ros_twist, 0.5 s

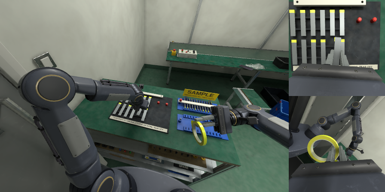R 344 -145 241, -33 94 -11, 64 31 71, 12. L 484 150 81, 35 -3 -94, -12 -99 -2, 19. Base. Camera 52 19 636, 69 17 -70, 24 -97 0

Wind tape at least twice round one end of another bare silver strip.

right_twist: {linear: {x: 0.039, y: 0.013, z: -0.011}, angular: {x: 0.39, y: -1.11, z: 0.12}}
right_gripper: {position: 0.000}
left_twist: {linear: {x: 0.003, y: 0.025, z: -0.081}, angular: {x: -0.03, y: 0.04, z: 0.13}}
left_gripper: {position: 0.000}
cmd_vel: {linear: {x: 0.000, y: 0.000}, angular: {z: 0.000}}
